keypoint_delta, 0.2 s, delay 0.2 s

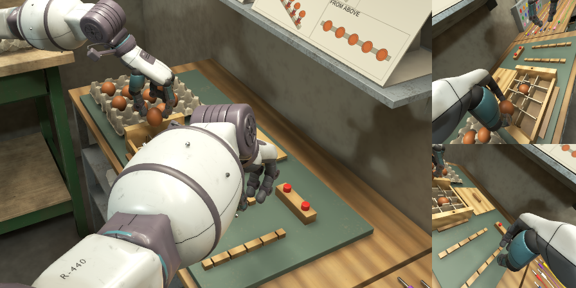R 77 627 702, 1 100 0, 62 0 78, 19, tips 21 38 153, 30 78 155, 6 77 155. L -143 654 1053, -1 100 1, -100 -1 8, 21, tips 21 -30 153, 22 -85 155, 9 -56 78. Base. Camera 801, 1 58 81, 100 -2 0

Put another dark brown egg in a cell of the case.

R500500500497500496503500503i500500500 L533516465517500502485500495t501490498i501510498m500500500 B500500500
